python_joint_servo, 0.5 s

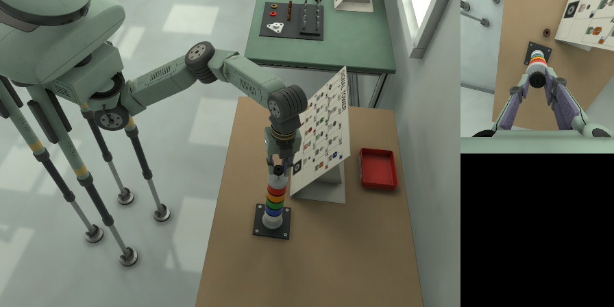R joints -38 118 87 64 65 104 -157, 813 23 301, 0 0 -100, 79 61 0, 28. Torso joints 617. Base. Camera 1019 -577 1147, -32 53 -78, 87 49 -2
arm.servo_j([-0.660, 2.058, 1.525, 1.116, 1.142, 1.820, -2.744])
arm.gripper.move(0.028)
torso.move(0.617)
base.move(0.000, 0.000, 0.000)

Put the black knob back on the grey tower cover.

arm.servo_j([-0.646, 2.059, 1.537, 1.106, 1.144, 1.808, -2.805])
arm.gripper.move(0.022)
